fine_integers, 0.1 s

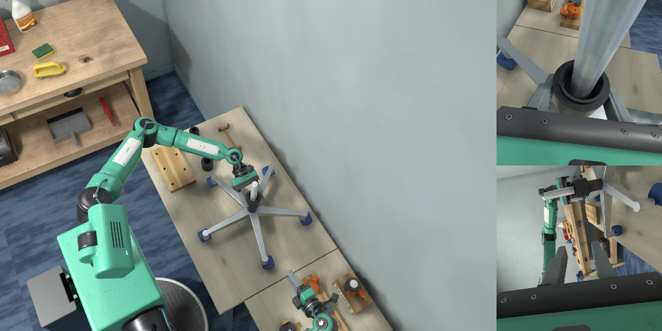R 568 -246 281, 1 97 -26, -1 -26 -97, 36. L 641 122 162, 0 -83 -56, -100 0 -1, 64. Base. Camera 182 -493 1781, 28 41 -87, 86 -51 4
56843,-24626,28092,-18323,145,-36,3568,64138,12172,16233,16281,-16337,8752,6443,0,0,0

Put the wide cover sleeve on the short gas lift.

56869,-24615,28079,-18323,146,-34,3568,64005,12132,15338,16369,-16383,8621,6047,-4,10,3
